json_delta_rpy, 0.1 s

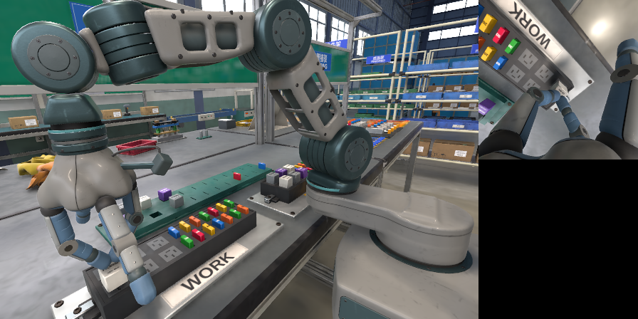R 405 416 104, 0 0 -100, 6 100 0, 0, tips 0 -8 157, 123 0 138, 0 7 158, -123 0 139. Base. Camera 69 504 326, 62 -73 -29, -77 -64 -4

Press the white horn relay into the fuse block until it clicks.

{"arm": {"position": {"x": -0.2, "y": -0.2, "z": -4.8}, "thumb": {"thumb_x": 0.0, "thumb_y": -0.9, "thumb_z": 1.4}, "middle": {"middle_x": 0.0, "middle_y": 1.9, "middle_z": 1.0}, "ring": {"ring_x": 0.9, "ring_y": 0.0, "ring_z": 0.7}}}
